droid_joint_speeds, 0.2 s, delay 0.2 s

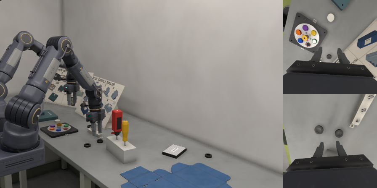R joints -39 53 -34 99 2 38 82, 477 -116 74, 3 -10 -99, 94 35 0, 41. L joints 4 37 4 85 -26 59 -50, 530 250 152, 0 0 -100, 89 46 0, 51. Torso joints 587. Base. Camera -340 -1339 651, 66 71 -24, 74 -67 4

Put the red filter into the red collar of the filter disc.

[0.14, 0.25, -0.15, -0.52, 0.20, 0.38, 0.45, 0.63, 0.00, 0.00, 0.00, 0.00, 0.00, 0.00, 0.00, 0.54, 0.000, 0.000, 0.000, 0.00]
